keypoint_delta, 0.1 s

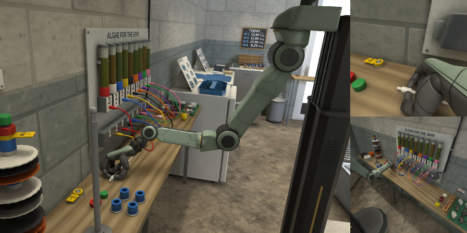R -240 652 1061, -13 86 -50, -97 0 24, 1, tips 23 39 128, 25 67 131, 8 53 82, -13 48 73. Camera 1400, 2 31 95, 100 -5 0

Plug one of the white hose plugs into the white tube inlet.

R501500500496500501504500499t500510496i502490495m500500497r500501498
